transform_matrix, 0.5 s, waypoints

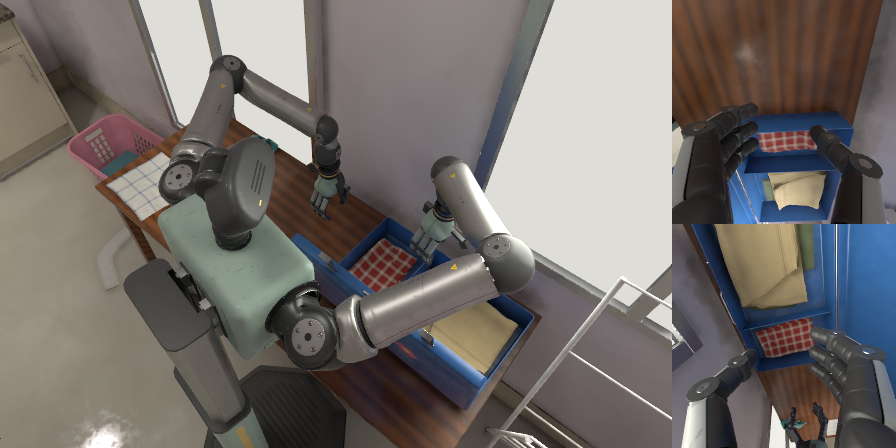R 524 -138 360, -1 6 -100, -100 0 1, 59, tips 0 -39 145, 23 37 147, 0 37 147, -23 38 147. L 474 215 225, 1 -7 -100, 100 0 1, 60, tips 0 40 145, 23 -38 146, 0 -38 147, -23 -37 146. Base. Camera -149 -546 1452, 38 46 -80, 77 -64 0
right matrix: -0.002 -1.000 -0.007 0.524 -0.998 0.002 0.058 -0.138 -0.058 0.007 -0.998 0.360; gripper: 0.059; thumb: 0.000 -0.039 0.145; index: 0.023 0.037 0.147; middle: 0.000 0.037 0.147; ring: -0.023 0.038 0.147
left matrix: 0.003 1.000 0.010 0.474 0.997 -0.002 -0.075 0.215 -0.075 0.011 -0.997 0.225; gripper: 0.060; thumb: 0.000 0.040 0.145; index: 0.023 -0.038 0.146; middle: 0.000 -0.038 0.147; ring: -0.023 -0.037 0.146
base: 0.000 0.000 0.000

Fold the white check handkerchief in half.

right matrix: -0.002 -1.000 -0.007 0.524 -0.998 0.002 0.057 -0.140 -0.057 0.007 -0.998 0.359; gripper: 0.060; thumb: 0.000 -0.040 0.145; index: 0.023 0.038 0.147; middle: 0.000 0.038 0.147
left matrix: 0.003 1.000 0.010 0.474 0.997 -0.002 -0.075 0.214 -0.075 0.011 -0.997 0.225; index: 0.023 -0.037 0.146
base: -0.006 0.016 0.002
